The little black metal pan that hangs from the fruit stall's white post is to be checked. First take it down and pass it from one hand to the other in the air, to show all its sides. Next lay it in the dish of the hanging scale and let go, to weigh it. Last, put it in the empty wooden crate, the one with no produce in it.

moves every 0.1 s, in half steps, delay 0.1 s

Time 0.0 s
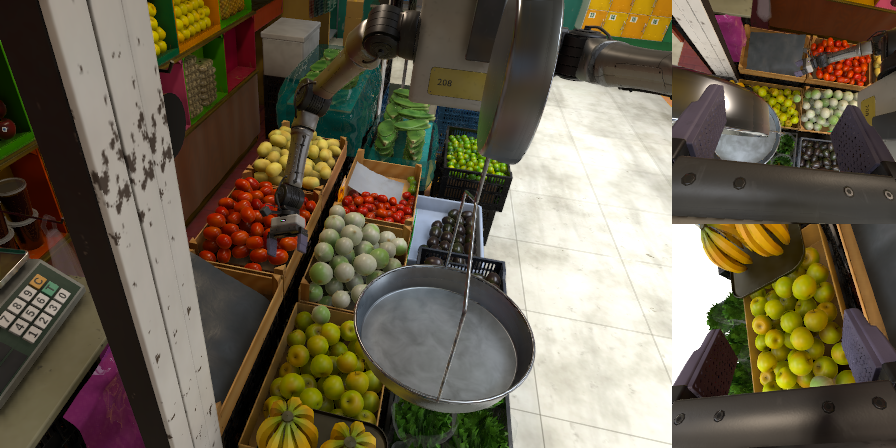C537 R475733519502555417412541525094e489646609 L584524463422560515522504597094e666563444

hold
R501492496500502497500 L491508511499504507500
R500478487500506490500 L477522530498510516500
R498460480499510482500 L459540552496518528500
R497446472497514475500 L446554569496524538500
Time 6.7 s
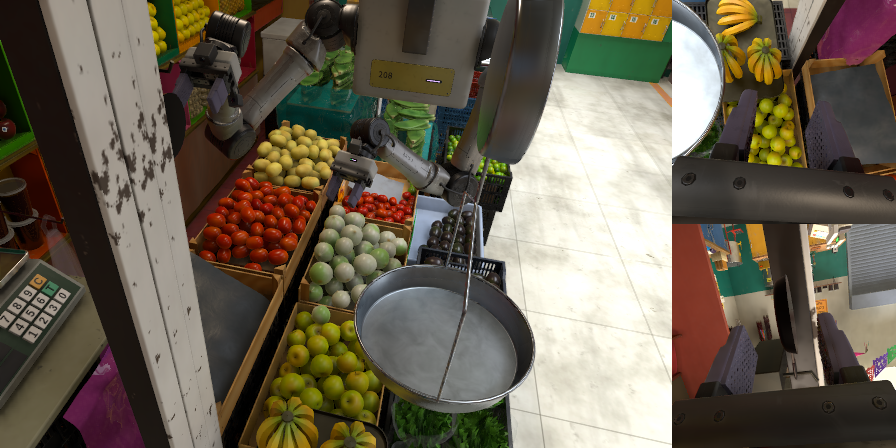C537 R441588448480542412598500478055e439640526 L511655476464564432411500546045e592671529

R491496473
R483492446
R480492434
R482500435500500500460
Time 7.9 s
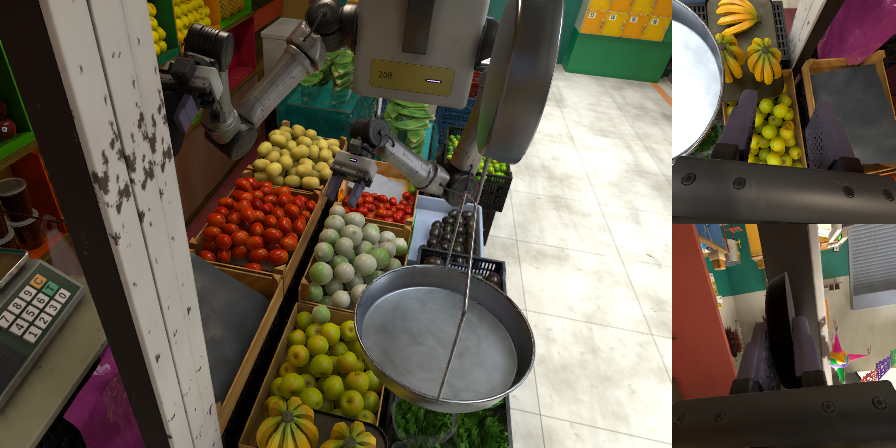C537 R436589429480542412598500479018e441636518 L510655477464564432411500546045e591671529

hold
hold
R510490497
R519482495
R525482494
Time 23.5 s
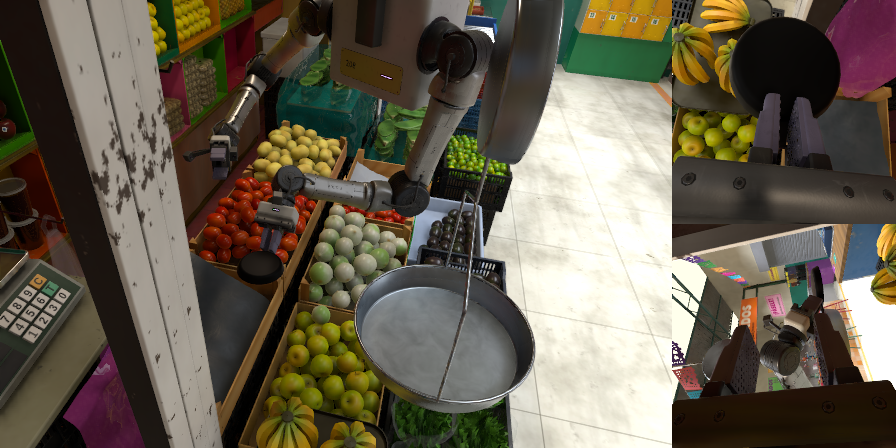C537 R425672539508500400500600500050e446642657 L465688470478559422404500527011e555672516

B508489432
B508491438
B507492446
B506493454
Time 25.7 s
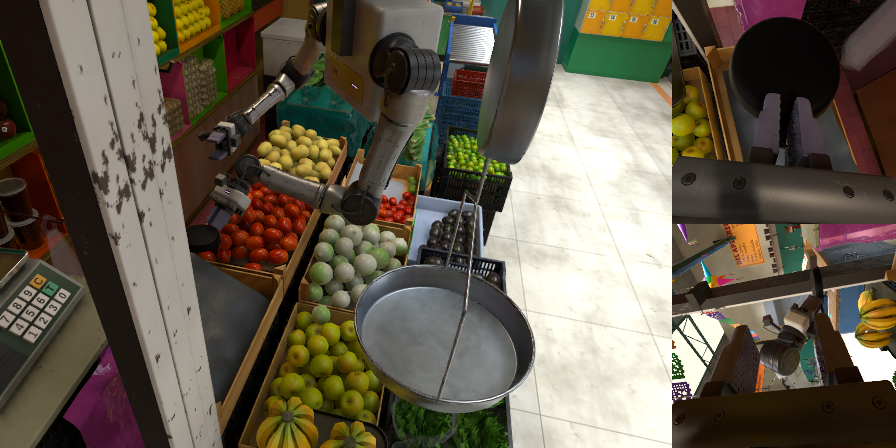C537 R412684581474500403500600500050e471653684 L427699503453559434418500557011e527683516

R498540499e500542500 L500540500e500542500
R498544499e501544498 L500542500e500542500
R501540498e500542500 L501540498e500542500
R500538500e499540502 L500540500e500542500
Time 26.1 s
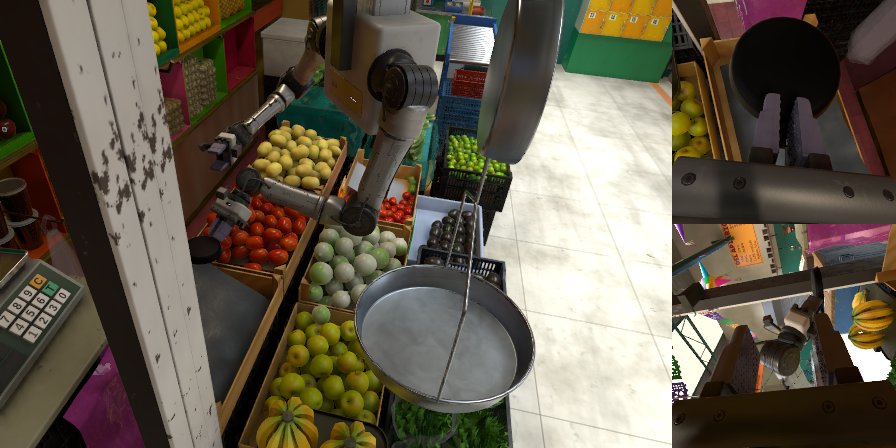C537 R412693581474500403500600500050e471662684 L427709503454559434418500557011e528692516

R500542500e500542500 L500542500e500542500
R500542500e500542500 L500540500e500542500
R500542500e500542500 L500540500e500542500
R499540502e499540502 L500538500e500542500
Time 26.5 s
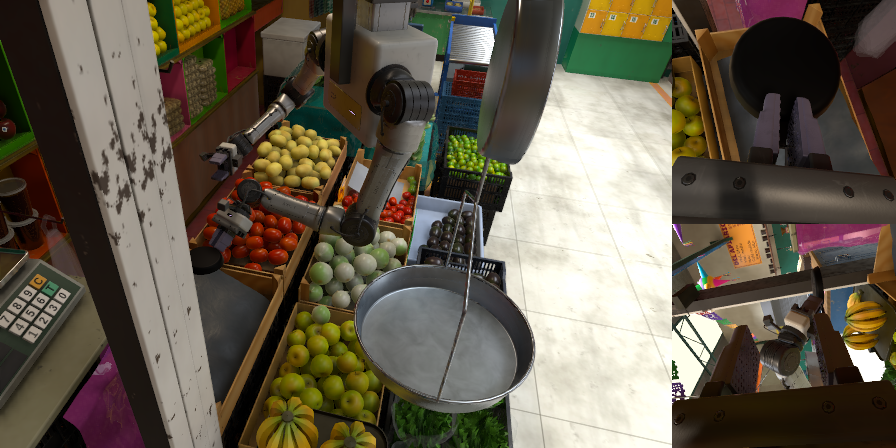C537 R412702581474500403500600500050e472672684 L427718503454559434418500557011e528701516

R500540500e500540500 L498540499e500542500
R500540500e500542500 L498540499e500540500
R500542500e500542500 L500540500e500540500
R500542500e500540500 L500540500e500540500
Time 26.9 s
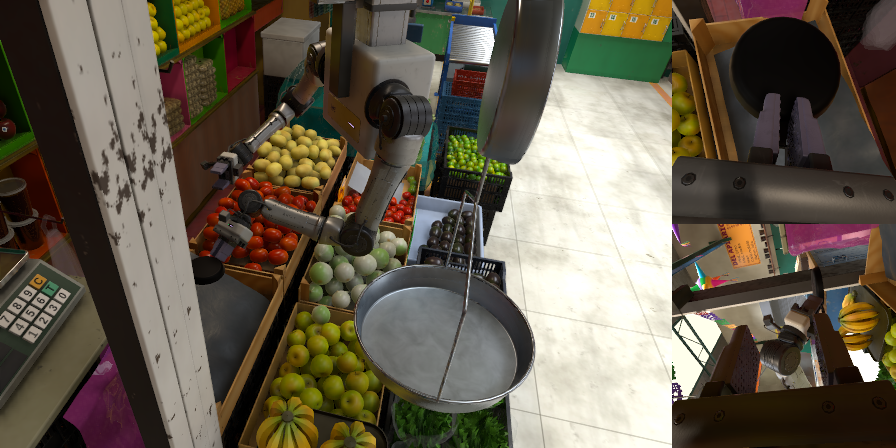C537 R412711581474500403500600500050e472680684 L427727502454559434418500557011e528710516

R500538500e500540500 L500538500e500540500
R498538499e500540500 L500540500e500540500
R498540499e500540500 L500538500e500540500
R500540500e500540500 L500538500e500540500
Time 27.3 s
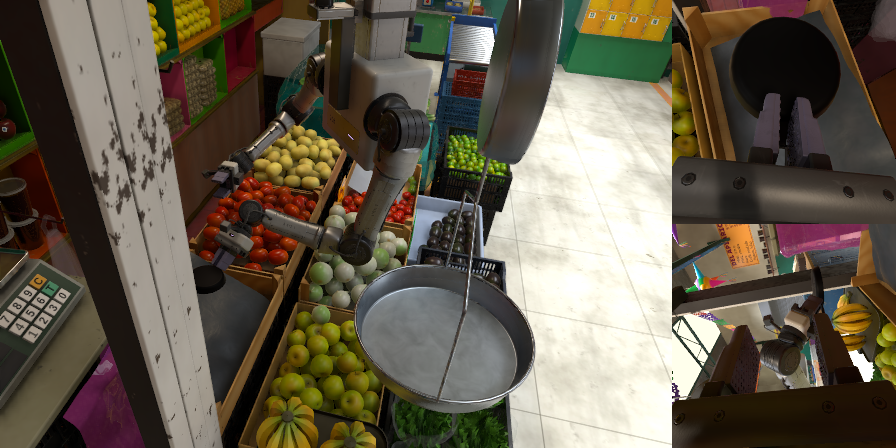C537 R412720581474500403500600500050e472689684 L427736502454559434418500557011e528719516

R500538500e499540502 L500538500e500540500
R500536500e499538502 L500536500e500542500
R500530500e496536505 L500530500e497542500
R500522500e499526504 L500520500e497532500
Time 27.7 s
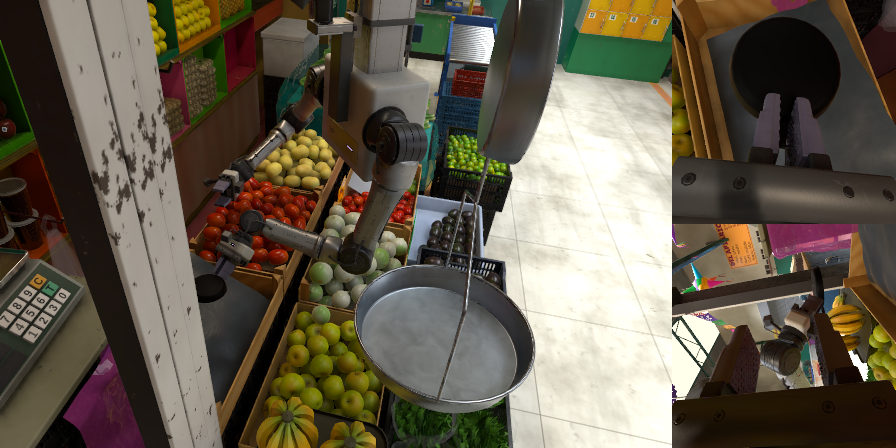C537 R412728581474500403500600500050e471698684 L427744503453559434418500557011e528728516

R500512500e499514502 L499510502e500516500
hold
hold
hold
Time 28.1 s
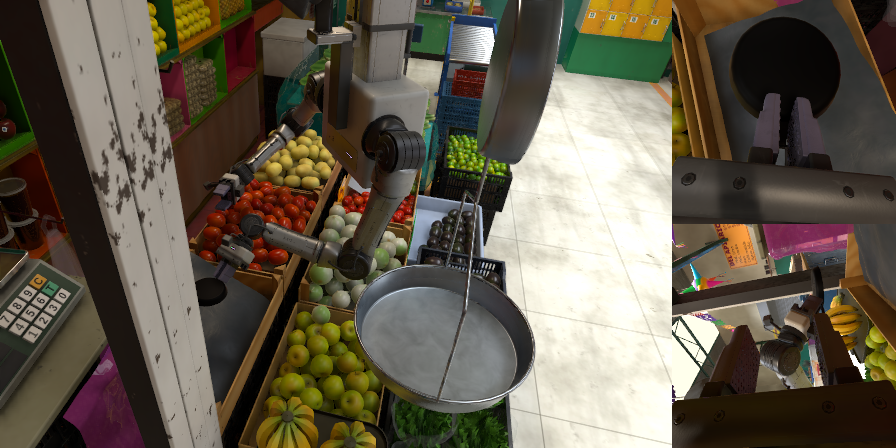C537 R412731581474500403500600500050e471702685 L427747503453559434418500557011e527732516

hold
L501514488502492504500
L501528476507482508500
L501542466510474510500
L500548462510468513500
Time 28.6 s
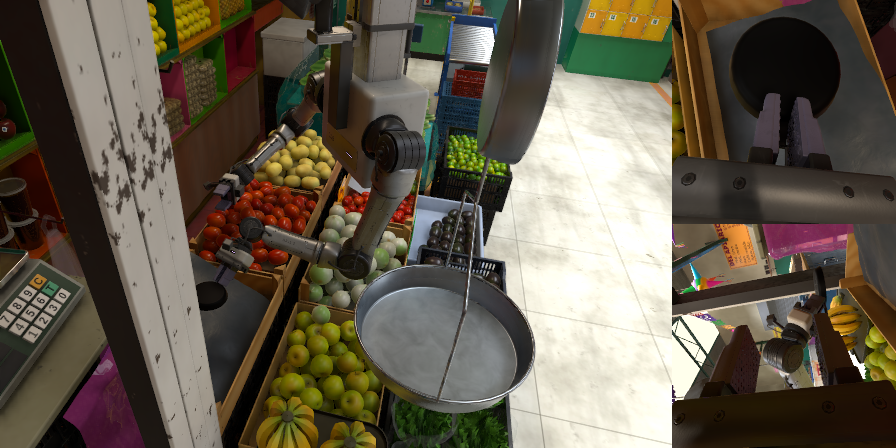C537 R412731581474500403500600500050e471702685 L427750500456559432415496552011e527732516

L499550459509466515500
L499550459512466514500
L502552458512468514500
L502552458512468514500
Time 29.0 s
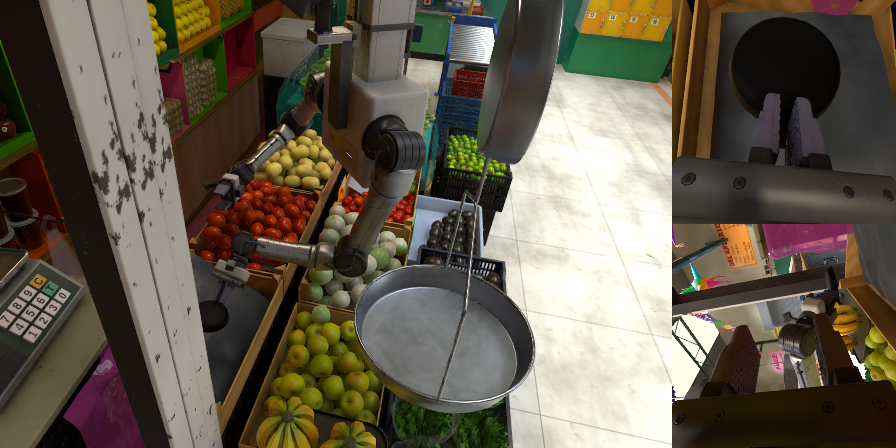C537 R412731581474500403500600500050e471702685 L427761491468561428406484528011e523731518

L501552460512466514500
L500552462512466514500
L499550459510466513500
L502550458510468513500
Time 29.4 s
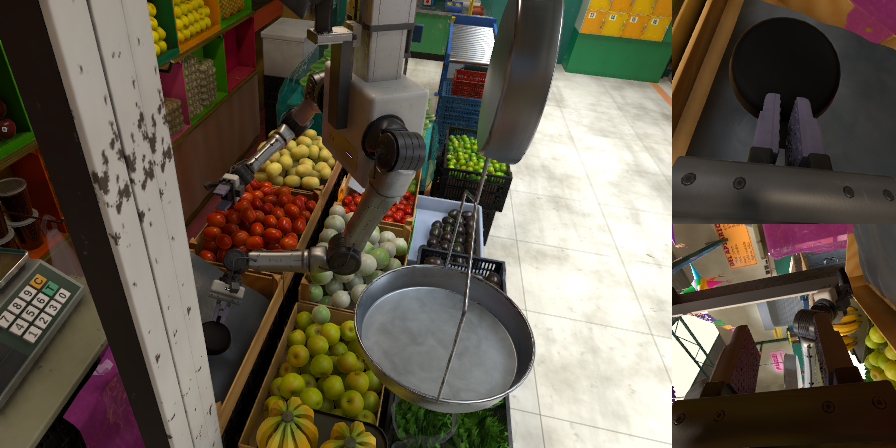C537 R412731581474500403500600500050e471702685 L427773482479565427404472502011e517729517

L501550460512468514500
L503552464511470511500
L504546472508476509500
L508540481505484507500
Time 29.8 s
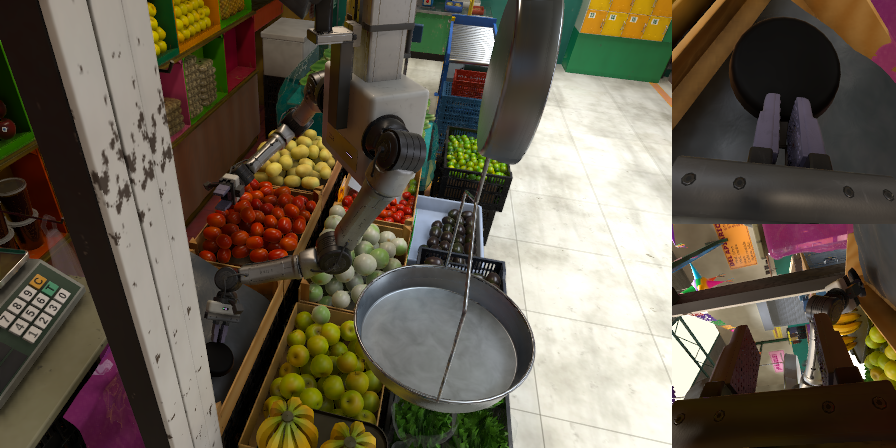C537 R412731581474500403500600500050e471702685 L428784473490570429410464476011e509726514

L511538486502492504500
L516536490502496501500
L516532492
L514528495
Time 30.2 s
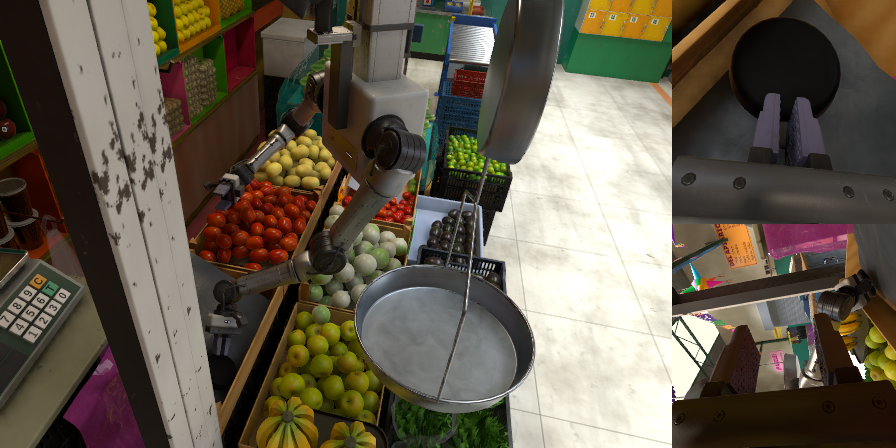C537 R412731581474500403500600500050e471702685 L430793470494571430413461468011e506724512

L507518498
hold
hold
hold
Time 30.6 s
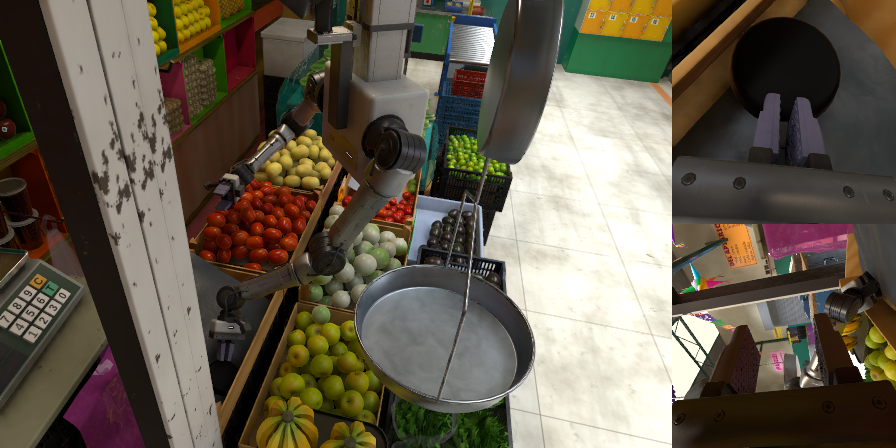C537 R412731581474500403500600500050e471702685 L432797469494571430414462468011e505724511

L500500500500500500529
hold
hold
hold
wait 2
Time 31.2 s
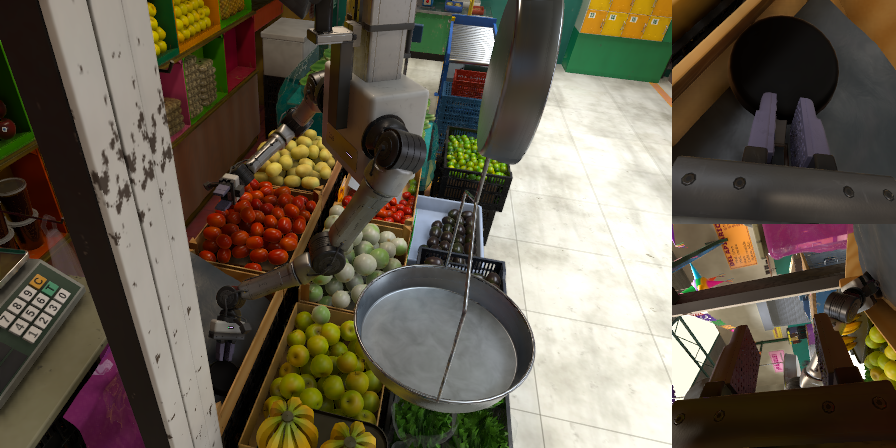C537 R412731581474500403500600500050e471702685 L432797469494571430414461468021e505724511

hold
hold
L499486504
L497462508
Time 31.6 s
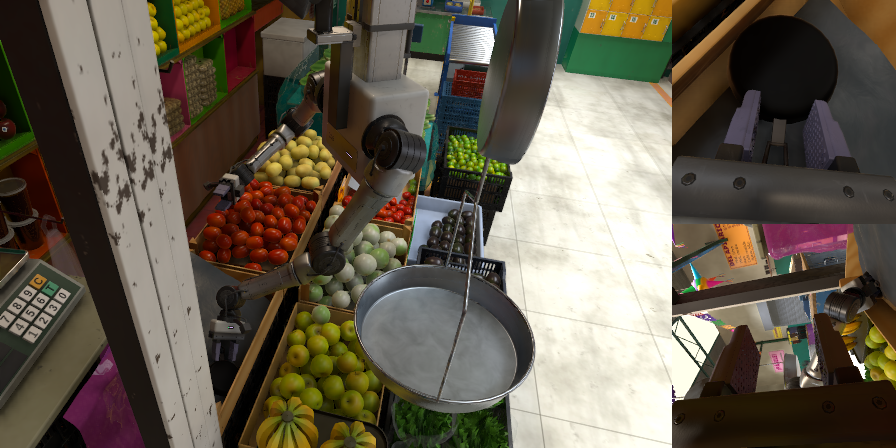C537 R412731581474500403500600500050e471702685 L432797469494572430414462468040e505724511

L498438516500500500520
L499418524
L503408532e537514524
L507408536e533512513
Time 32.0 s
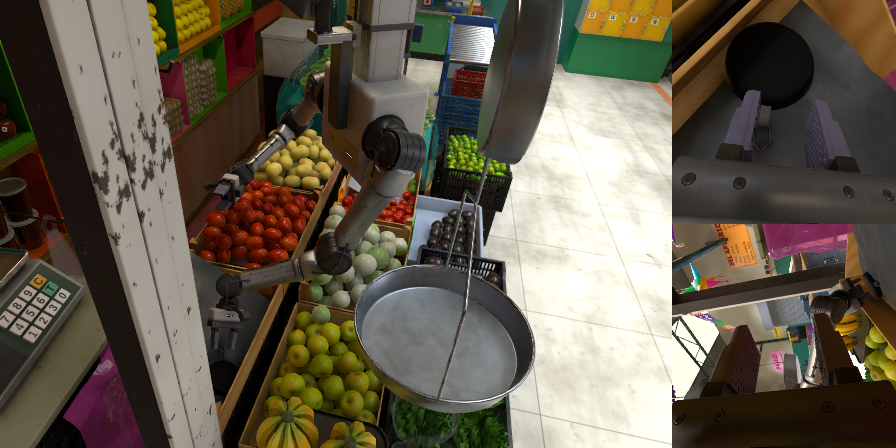C537 R412731581474500403500600500050e471702685 L431784473494572430414461468040e511727515

L510422533e526510513
L507442526
L504464518
L501484508
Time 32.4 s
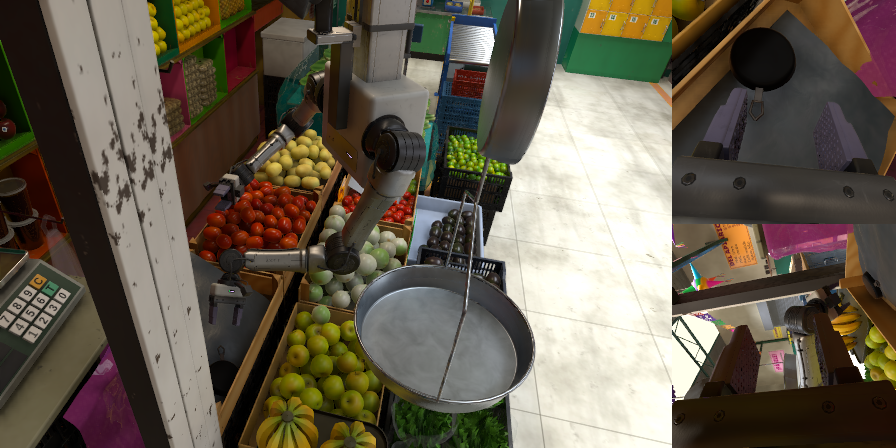C537 R412731581475500403500600500050e471702685 L433768480494572431414461468060e517729518

hold
hold
hold
hold
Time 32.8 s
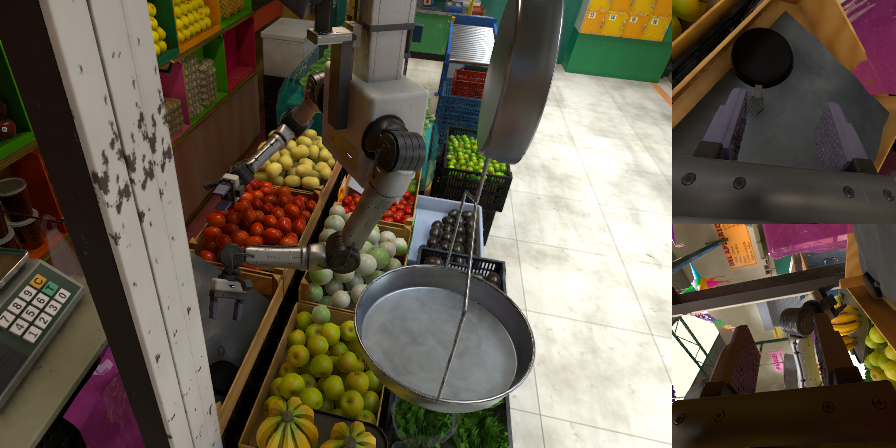C537 R412731581474500403500600500050e471702685 L433766481494572430414461468060e517729519

hold
hold
hold
hold
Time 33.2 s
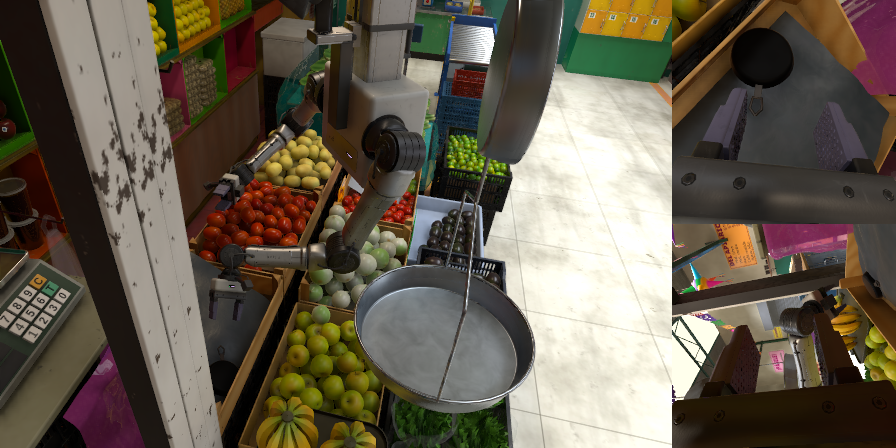C537 R412731581474500403500600500050e471702685 L433766481494571430414461468060e517729519

hold
hold
hold
hold
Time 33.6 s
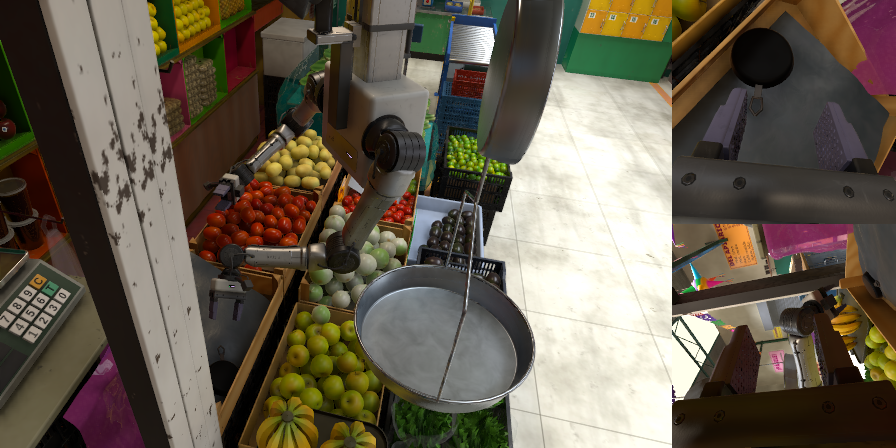C537 R412731581474500403500600500050e471702685 L433766481494571430414461468060e517729519

done
